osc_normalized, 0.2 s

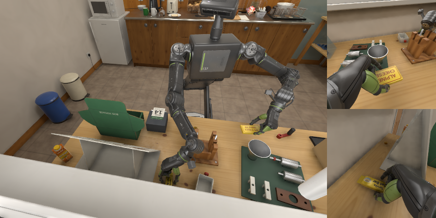R 695 -313 18, 47 -7 -88, -14 -99 1, 29, tips 15 16 125, 15 77 125, 7 44 74, -10 40 66, -21 39 60. L 462 173 95, -7 -54 -84, -99 12 0, 34, tips 16 -13 125, 16 -78 125, 6 -45 62, -10 -43 56, -22 -42 51. Base. Camera 943 -329 756, -70 1 -71, 3 100 -2

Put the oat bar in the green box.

[0.005, 0.000, -0.011, 0.000, 0.000, 0.000, 0.50, 0.000, 0.013, 0.000, 0.000, -0.023, 0.000, 0.000, 0.000, 0.000, 0.000, 0.000, 0.000, 0.000, 0.000, 0.000, 0.000, 0.000, 0.000, 0.000, 0.000, 0.000, 0.62, 0.000, 0.000, 0.000, 0.000, 0.000, 0.000, 0.000, 0.000, 0.000, 0.000, 0.000, 0.000, 0.000, 0.000, 0.000, 0.000, 0.000, 0.000]
